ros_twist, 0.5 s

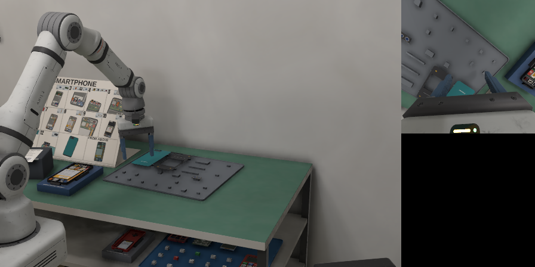R 612 -67 873, -1 -6 -100, -62 78 -4, 79. Base. Camera -952 -996 1539, 87 39 -31, 41 -91 -1

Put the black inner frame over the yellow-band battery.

twist: {linear: {x: 0.193, y: -0.101, z: -0.005}, angular: {x: 0.10, y: -0.04, z: -1.09}}
gripper: {position: 0.080}
cmd_vel: {linear: {x: 0.000, y: 0.000}, angular: {z: 0.000}}
